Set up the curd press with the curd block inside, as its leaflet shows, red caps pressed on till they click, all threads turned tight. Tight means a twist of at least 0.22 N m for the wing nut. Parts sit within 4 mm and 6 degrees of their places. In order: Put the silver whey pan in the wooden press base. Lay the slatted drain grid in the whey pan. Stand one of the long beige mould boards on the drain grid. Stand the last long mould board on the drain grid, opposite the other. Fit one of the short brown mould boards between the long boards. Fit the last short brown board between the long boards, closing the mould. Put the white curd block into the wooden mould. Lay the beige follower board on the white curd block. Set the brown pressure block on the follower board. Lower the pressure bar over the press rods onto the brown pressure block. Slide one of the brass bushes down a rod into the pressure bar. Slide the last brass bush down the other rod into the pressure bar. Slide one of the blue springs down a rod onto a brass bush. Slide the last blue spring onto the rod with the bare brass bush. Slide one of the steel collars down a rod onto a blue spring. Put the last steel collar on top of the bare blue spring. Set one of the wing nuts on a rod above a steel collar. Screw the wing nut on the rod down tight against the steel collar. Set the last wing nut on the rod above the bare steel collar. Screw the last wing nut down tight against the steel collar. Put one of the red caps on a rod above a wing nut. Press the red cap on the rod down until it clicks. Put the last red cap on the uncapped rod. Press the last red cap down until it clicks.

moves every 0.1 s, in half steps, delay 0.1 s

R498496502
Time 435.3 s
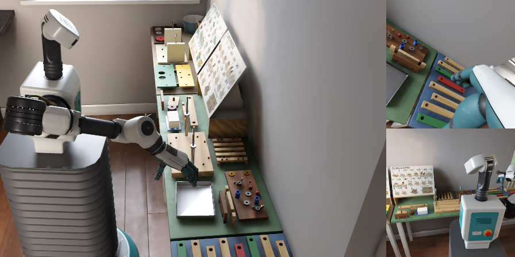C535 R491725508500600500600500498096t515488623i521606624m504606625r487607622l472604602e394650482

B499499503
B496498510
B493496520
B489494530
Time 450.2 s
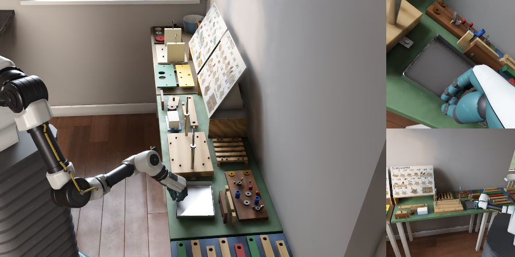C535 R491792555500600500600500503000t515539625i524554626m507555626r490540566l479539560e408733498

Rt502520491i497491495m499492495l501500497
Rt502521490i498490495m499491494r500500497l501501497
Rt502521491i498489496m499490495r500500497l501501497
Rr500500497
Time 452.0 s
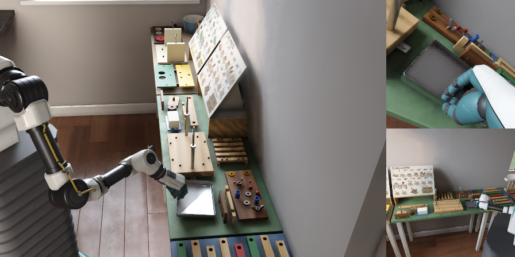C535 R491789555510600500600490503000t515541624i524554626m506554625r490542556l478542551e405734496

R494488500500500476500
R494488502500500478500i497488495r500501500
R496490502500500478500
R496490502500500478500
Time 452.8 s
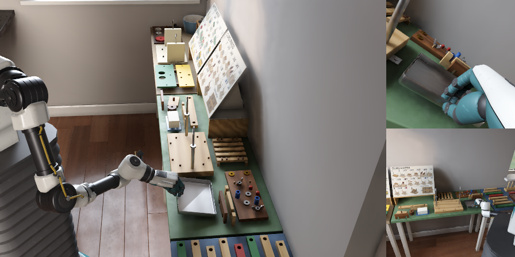C535 R491786555538592501592462502000t515542624i525554626m506556626r490543556l478541551e397735495

R496488502500500476500
R494490502502500476500m499486492
R494490502502500476500
R494490500500500476500
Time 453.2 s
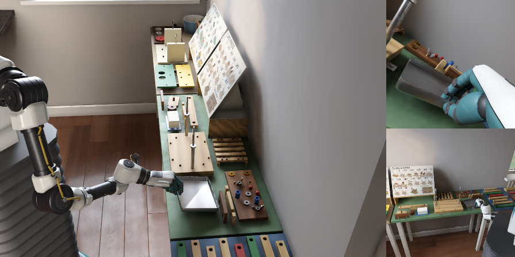C535 R491784555553585502585447503000t513542624i525554626m505557627r490543556l478541551e394736494

R496490500500500478500t505518493m500485492
R498490500501500482500
R498492502501500486500
hold
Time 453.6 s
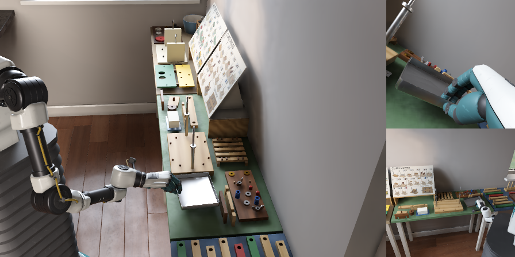C535 R491782555564577502577436502000t514542624i525554626m506557627r490543556l478541551e394736494

R498496502
hold
Rt506518493i496487494m499485491
R498492502
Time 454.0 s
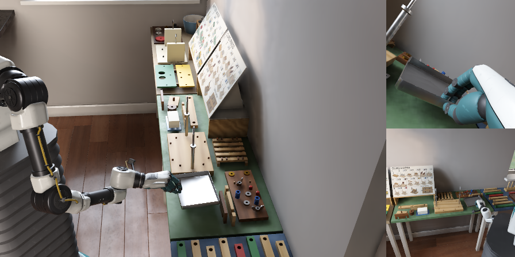C535 R490782555566576502575434502000t514542624i525554626m506557627r490543556l478541551e394736494

R498474502
R500450502
R500420504
R501398508
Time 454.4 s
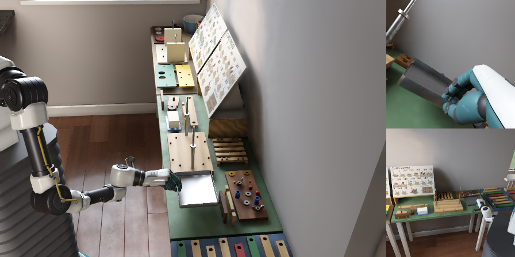C535 R491778555565576502576435502000t514542624i524555626m504556626r490543556l478541551e394735493

R501384512502502498500
R503380516
R506382522500502500500
R508382528500502500500
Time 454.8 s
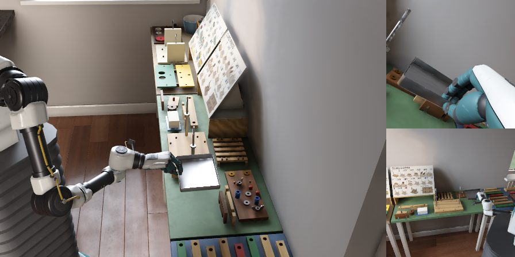C535 R491757557565576503576435501000t514542624i524555626m504556626r490543556l478541551e397733488

R510382533
R511384539500502498500
R513388547500502498500
R516392555502502498500i497485494m501484491
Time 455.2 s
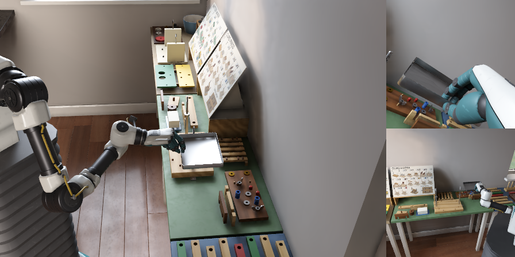C535 R493734562565576502576435500000t514542624i524555626m504556626r490543556l478541551e404733494

R517398565502502498500
R517408573
R520420585500502498500t504518493m495486492
R521432595502502498500
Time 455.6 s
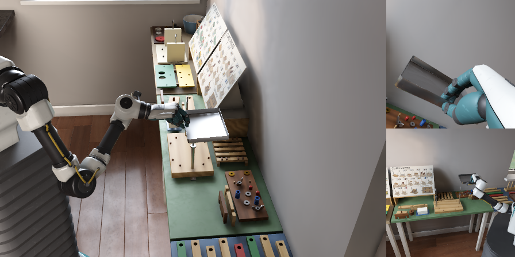C535 R497715574565576502576435499000t516541624i525554626m510556626r490543556l478541551e410736517

R519458605502502498500
R514482611502502498500
R508514610t506518493m499485491
R501540602
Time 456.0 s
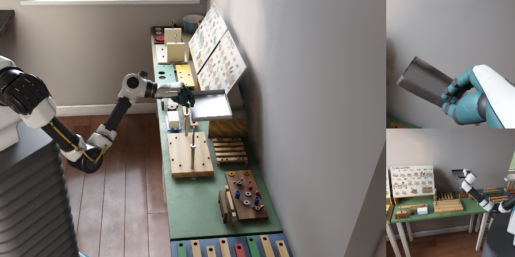C535 R501707595564576501576436497000t515541624i525554626m506556626r490543556l478541551e409733545

R494566589502500498500
R489580575
R482590561502502498500
R478598552
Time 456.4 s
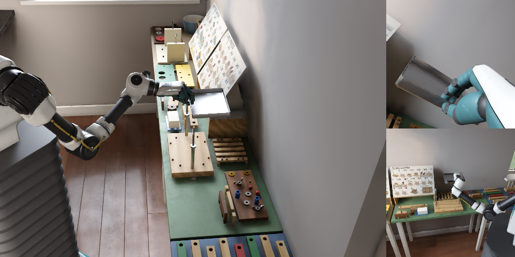C535 R501721615565576501576435496000t516541624i525554626m509556626r490543556l478541551e403730558

R473602540504500500500
R470604532
R468608524502500500500
R467608518502502500500
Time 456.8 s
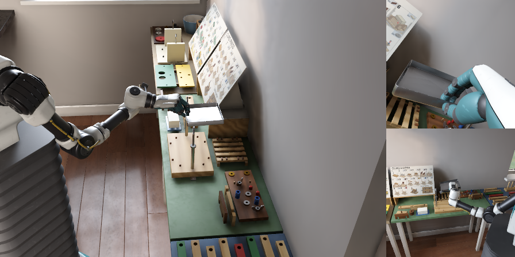C535 R496740622564576501576436495000t515541624i525554626m509555626r490543556l478541551e399731559

R465606512
R463606511
R464598505
R466592502502502500500
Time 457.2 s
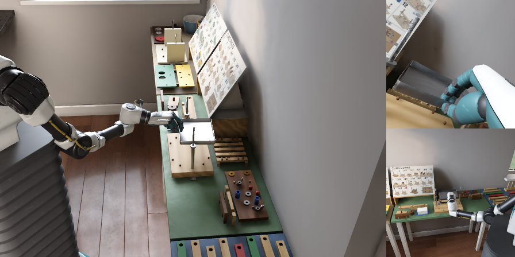C535 R489765626564577501577436493000t516541624i525554626m509555626r490543556l478541551e397731560

R472570500
R480546499t507519493m496485491
R490520499
R494504498
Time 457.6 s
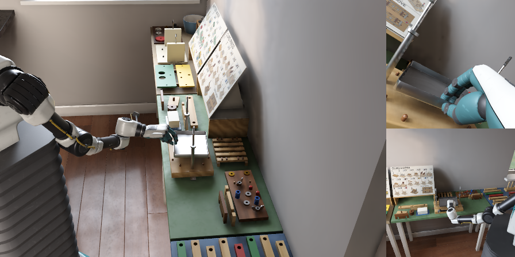C535 R485779626564577501577436492000t516540624i525554626m506555626r490543556l478541551e398729562

hold
hold
Rt503520492m501488492
hold
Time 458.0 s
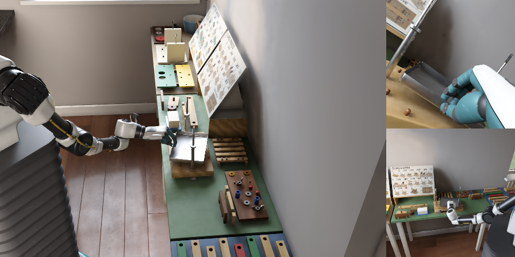C535 R484779626564577501577436492000t518539625i525555626m504553625r490543556l478541551e398729562

hold
R496494498
hold
hold
